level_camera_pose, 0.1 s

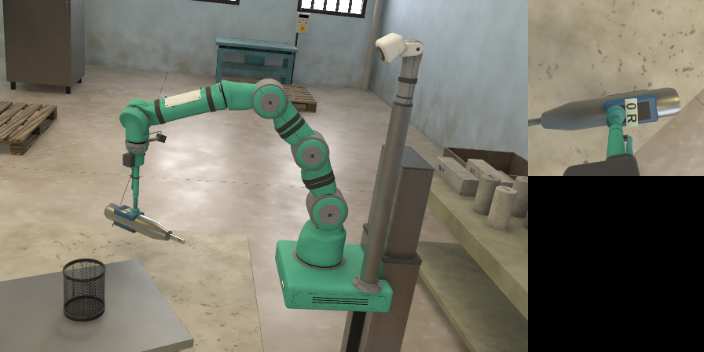R -318 764 1616, 0 100 0, -85 0 53, 0. Camera 1773, 4 35 94, 99 -11 0
R420691654500600500415500553000

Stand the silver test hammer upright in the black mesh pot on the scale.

R420690654500600500415500553000
